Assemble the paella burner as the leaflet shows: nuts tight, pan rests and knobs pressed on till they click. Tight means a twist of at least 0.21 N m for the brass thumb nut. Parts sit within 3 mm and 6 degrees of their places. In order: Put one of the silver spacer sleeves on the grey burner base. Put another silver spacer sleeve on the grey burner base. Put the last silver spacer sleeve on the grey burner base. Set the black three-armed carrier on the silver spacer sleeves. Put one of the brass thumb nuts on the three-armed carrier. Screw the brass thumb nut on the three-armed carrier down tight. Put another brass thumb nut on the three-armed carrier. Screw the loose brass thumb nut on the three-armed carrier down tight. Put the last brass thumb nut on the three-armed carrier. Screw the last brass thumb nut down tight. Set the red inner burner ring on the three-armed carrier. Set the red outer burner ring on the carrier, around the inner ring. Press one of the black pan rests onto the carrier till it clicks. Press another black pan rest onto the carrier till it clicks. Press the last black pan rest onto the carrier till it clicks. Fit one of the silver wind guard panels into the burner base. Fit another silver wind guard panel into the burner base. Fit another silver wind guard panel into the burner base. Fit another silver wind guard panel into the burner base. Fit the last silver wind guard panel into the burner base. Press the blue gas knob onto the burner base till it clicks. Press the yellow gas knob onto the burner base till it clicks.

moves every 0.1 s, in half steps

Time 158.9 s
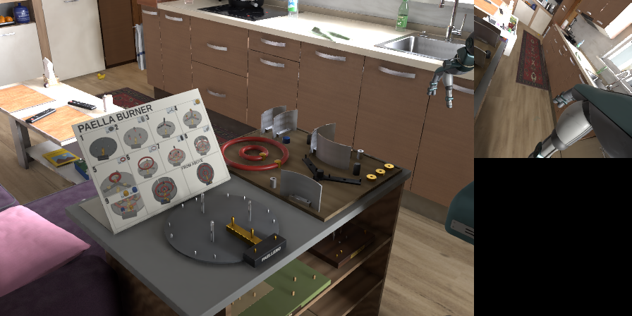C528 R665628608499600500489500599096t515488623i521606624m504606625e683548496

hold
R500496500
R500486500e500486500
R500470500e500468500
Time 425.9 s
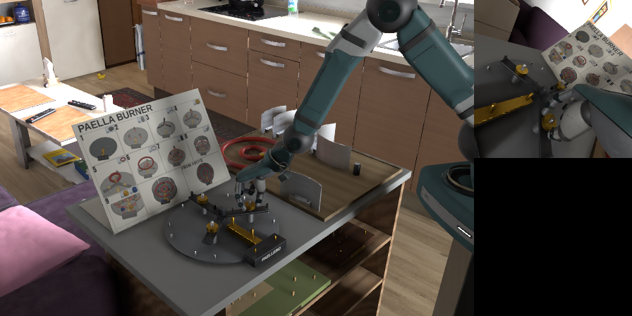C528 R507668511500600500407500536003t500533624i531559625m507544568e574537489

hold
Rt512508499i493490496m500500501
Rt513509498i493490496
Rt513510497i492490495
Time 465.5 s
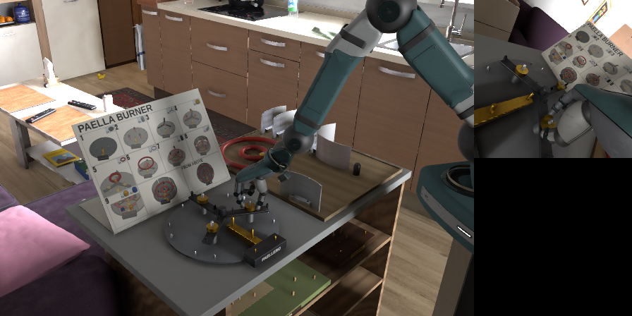C528 R507668511500600500407500536013t514527624i517566625m507544569e574537489

Rt503499500i498501500
Rt502496500i498504500
Rt501495500i499504500
Rt496497500i504502500
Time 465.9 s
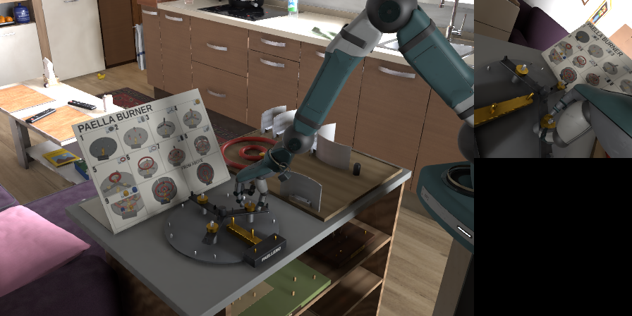C528 R507668511500600500407500536018t517524624i514570625m507544569e574537489

Rt488500500i511499500
Rt483505500i516494500
Rt484508499i514492499
Rt493510499i506491499
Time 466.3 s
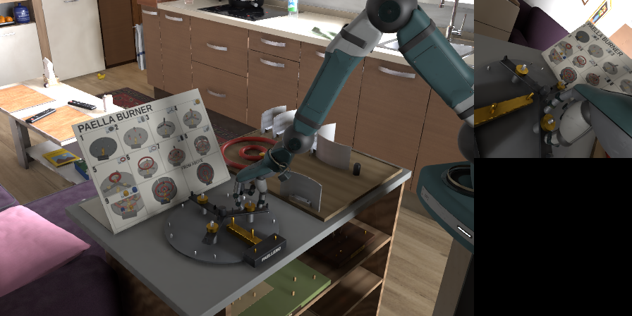C528 R507668511500600500407500536013t500527624i531565625m507544569e574537489

Rt503512499i497489498
Rt510514499i492486497
Rt513509500i493489497
Ri494490497
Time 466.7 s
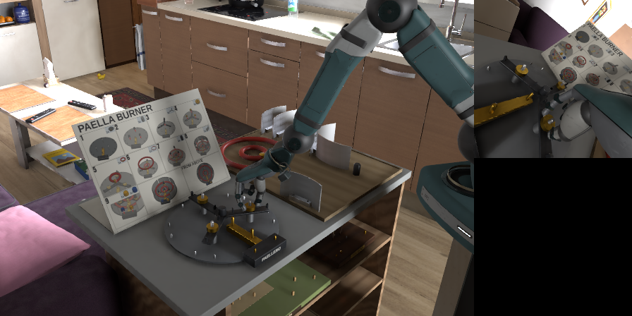C528 R507668511500600500407500536003t500533624i530559625m507544569e574537489

Rt512508499i494490496
Rt512509498i493490496
Rt513509497i493490495
Rt513510497i493489495
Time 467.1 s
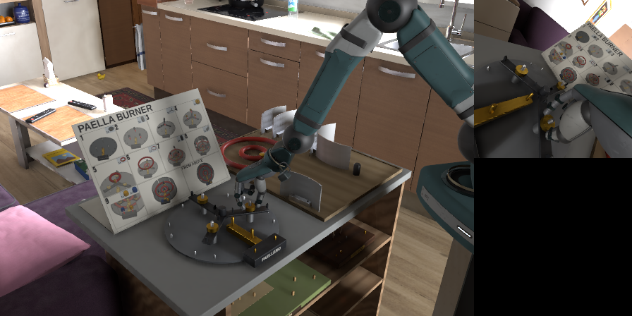C528 R507668511500600500407500536008t504530624i526562626m507544569e574537489

Rt513511496i493489495
Rt512513496
Ri495487496
Rt503499500i497500500
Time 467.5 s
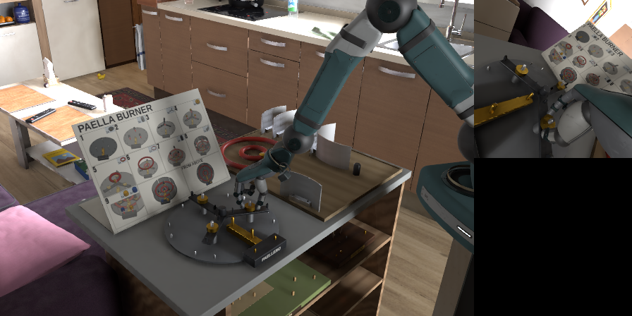C528 R507668511500600500407500536012t512527624i520566625m507544569e574537489

Rt501497500i499503500
Rt500495499i501504499
Rt497497499i503502499
Rt492500500i508500500
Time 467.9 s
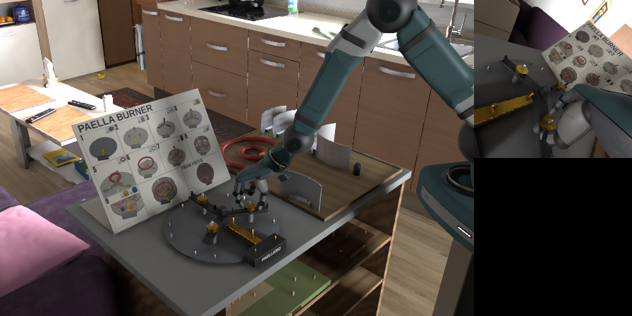C528 R507668511500600500407500536019t513523624i518570625m507544569e574537489

Rt487504500i512496500
Rt487507500i513493500
Rt492508500i507492500
Rt501510500i499490499
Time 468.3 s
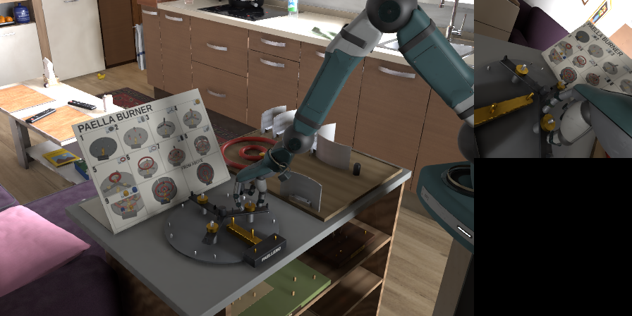C528 R507668511500600500407500536010t498529624i533564625m507544569e574537489

Rt509513499i493487497
Rt511514498i492487496
Rt511507500i494490497
Rt511507500
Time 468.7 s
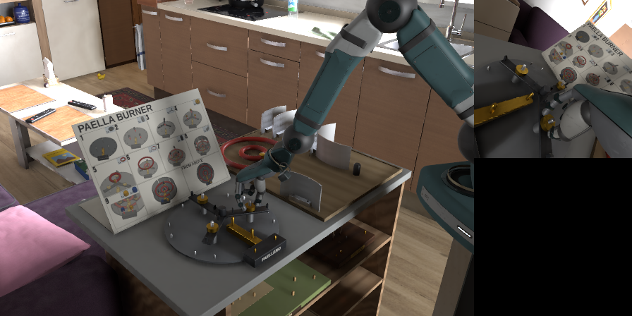C528 R507668511500600500407500536002t501535624i530559625m507544569e574537489

Ri495490497
hold
Rt510508499i494490496
hold
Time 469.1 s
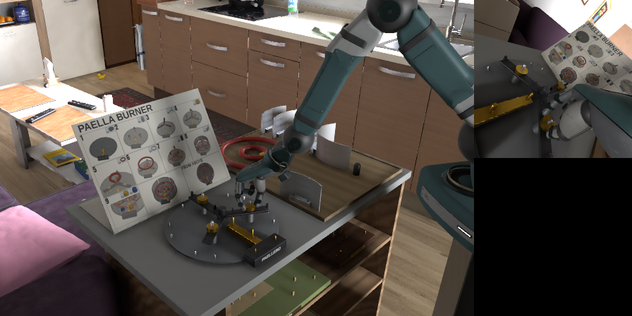C528 R507668511500600500407500536004t503533625i529560626m507544569e574537489

Rt510509498
Ri496490496
Rt510510498
Rt505511498i497490496
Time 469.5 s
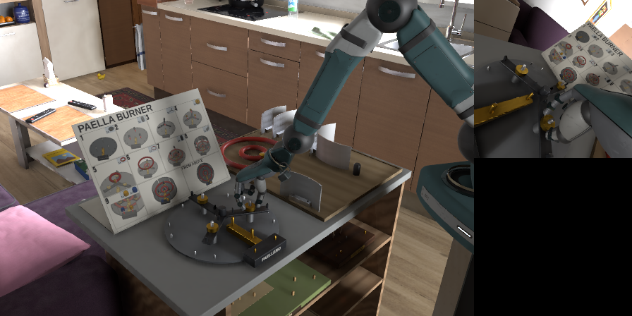C528 R507668511500600500407500536007t503531624i528561625m507544569e574537489

Rt500503499i500497499
Rt496498500i503503500
Rt498496500i502504500
Rt503494500i497506500
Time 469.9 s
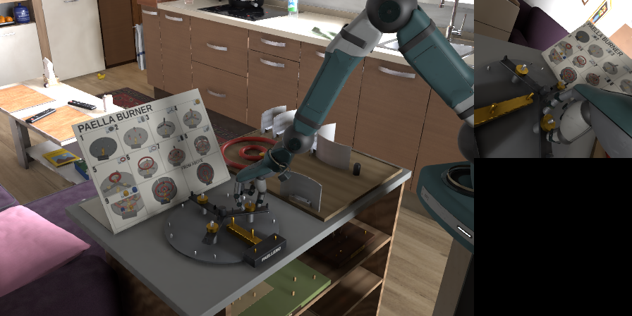C528 R507668511500600500407500536010t500529624i530564625m507544569e574537489

Rt509493500i491506500
Rt513494500i487505500
Rt499500500i501500500
Rt501501500i499501500m500500502
